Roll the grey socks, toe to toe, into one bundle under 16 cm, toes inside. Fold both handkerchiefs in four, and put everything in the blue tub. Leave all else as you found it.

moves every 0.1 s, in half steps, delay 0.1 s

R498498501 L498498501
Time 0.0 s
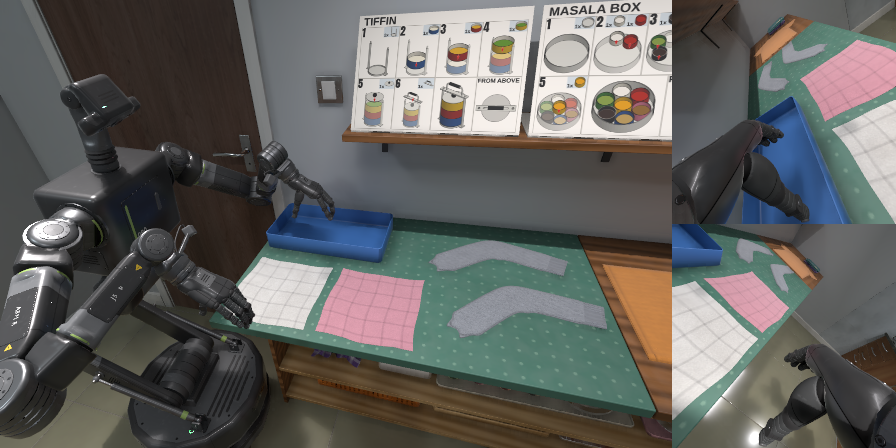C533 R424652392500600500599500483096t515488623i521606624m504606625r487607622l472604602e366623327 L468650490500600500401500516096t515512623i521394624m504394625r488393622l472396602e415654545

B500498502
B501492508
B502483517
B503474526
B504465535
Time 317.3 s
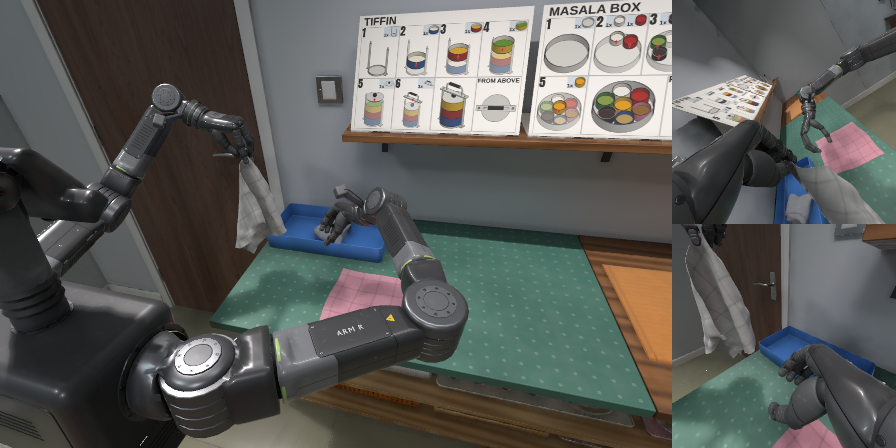C533 R482636442439579499486491599040t515519624i521574625m504574625r488575621l472577609e526608342 L434586462538592493410539518000t517454623i526450626m504456624r488453622l473451609e351599431

hold
hold
hold
hold
hold
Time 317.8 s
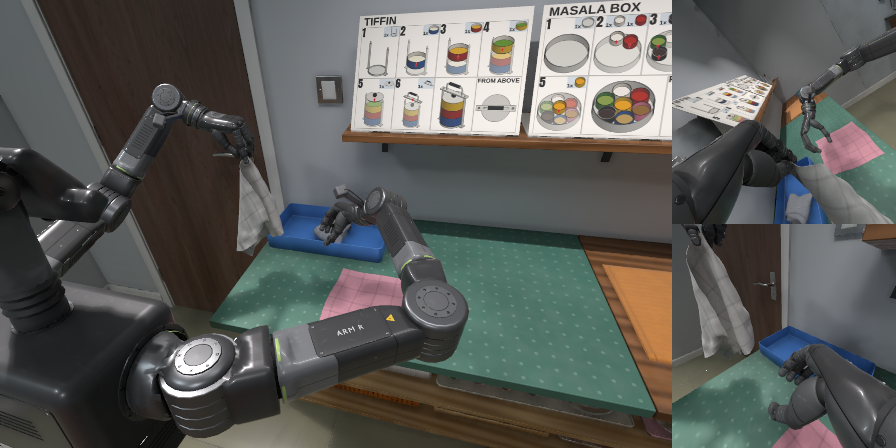C533 R482636442439579499486491599040t515519624i521574625m504574625r488575621l472577609e526608342 L434587462538592493410539518000t517454623i526450626m504457623r488453622l473451609e351599431

hold
hold
hold
hold
hold
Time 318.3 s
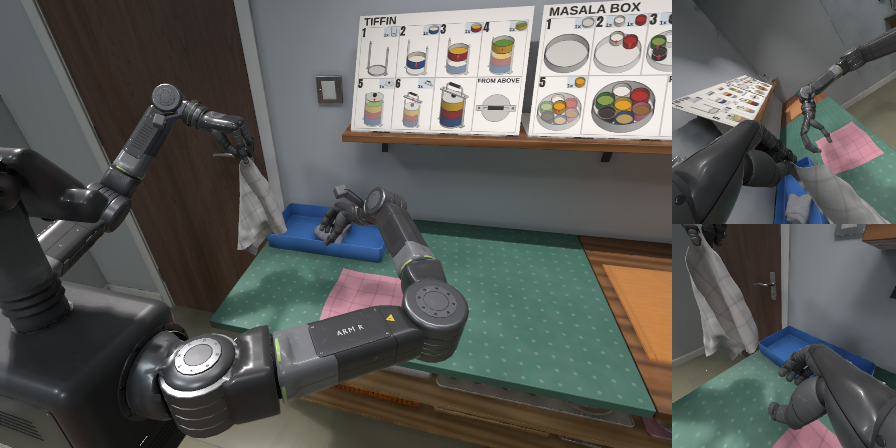C533 R482636442439579499486491599040t515519624i521574625m504574625r488575621l472577609e526608342 L434586462538592493410539518000t517454623i526450626m504456623r488453622l473451609e351599431

hold
hold
hold
hold
hold
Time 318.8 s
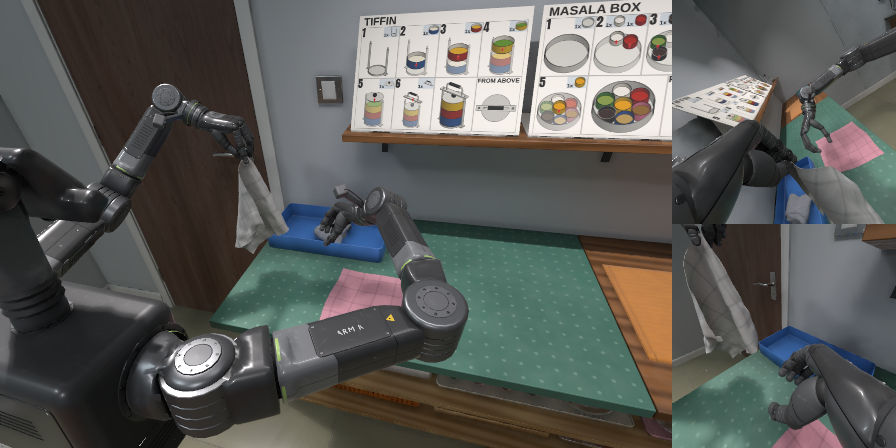C533 R482636442439579499486491599040t515519624i521574625m504574625r488575621l472577609e526608342 L434586462538592493410539518000t517454623i526450626m504457623r488453622l473451609e351599431

hold
hold
hold
hold
hold
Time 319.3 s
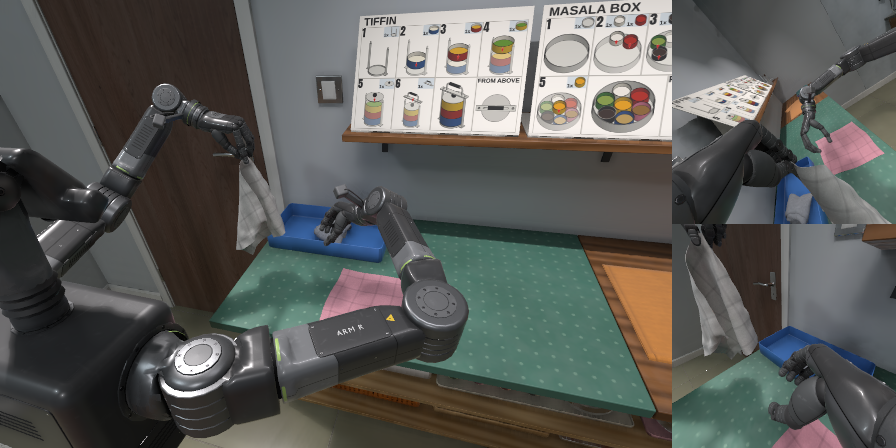C533 R482636442439579499486491599040t515519624i521574625m504574625r488575621l472577609e526608342 L434586462538592493410539518000t517454623i526449626m504457623r488453622l473451609e351599431

hold
hold
hold
hold
hold
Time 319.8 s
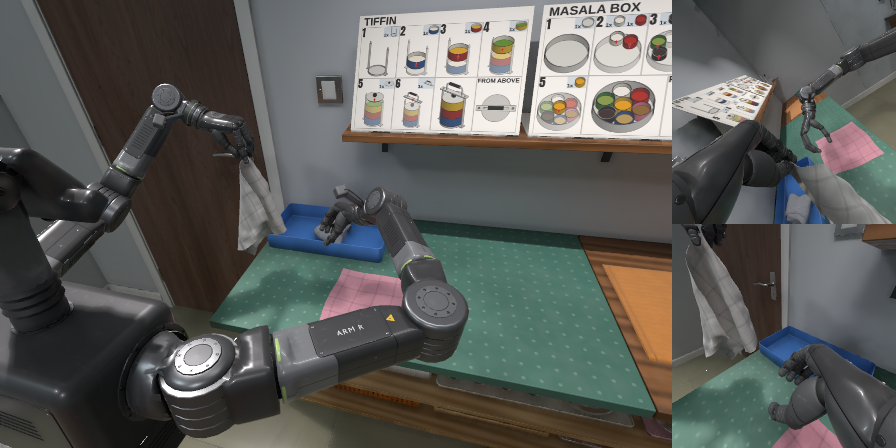C533 R482636442439579499486491599040t515519624i521574625m504574625r488575621l472577609e526608342 L434586462538592493410539518000t517454623i526449626m504457623r488453622l473451609e351599431

hold
hold
hold
hold
hold
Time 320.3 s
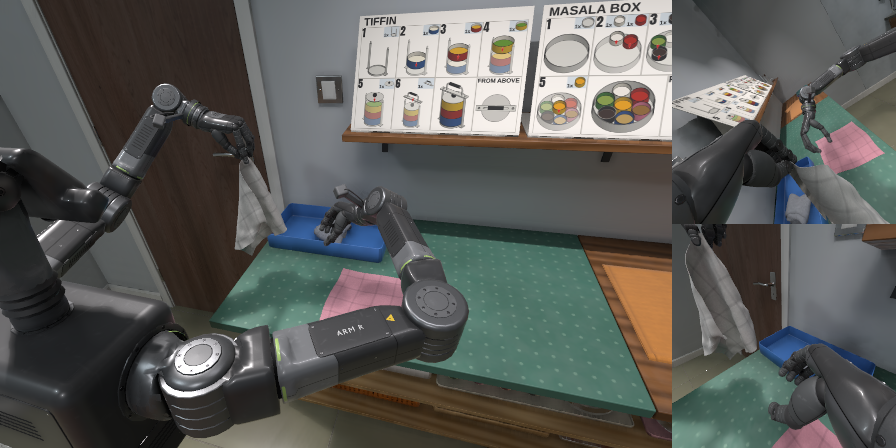C533 R482636442439579499486491599040t515519624i521574625m504574625r488575621l472577609e526608342 L434586462538592493410539518000t517454623i526449626m504457623r488453622l473451609e351599431

hold
hold
hold
hold
hold
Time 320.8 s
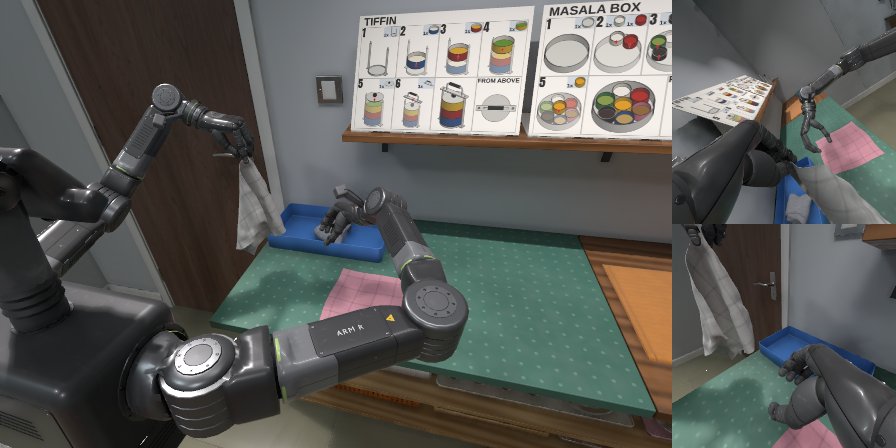C533 R482636442439579499486491599040t515519624i521574625m504574625r488575621l472577609e526608342 L434586462538592493410539518000t517454623i526449626m504457623r488453622l473451609e351599431

hold
hold
hold
hold
hold
